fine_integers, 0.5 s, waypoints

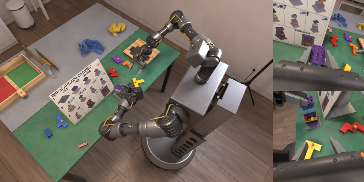R 522 -107 95, 9 70 -70, 99 -13 0, 72. L 524 86 126, 83 -8 -54, -10 -99 -1, 47. Base. Camera 67 609 1297, 25 -43 -87, -84 -55 3
52166,-10698,9521,-18841,-16561,-7879,7249,52380,8637,12630,27193,-1464,14774,4685,0,0,0

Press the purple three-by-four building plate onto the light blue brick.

52163,-10652,9515,-18845,-16564,-7874,7249,52332,7576,11647,27076,-1788,14726,3708,0,1,7
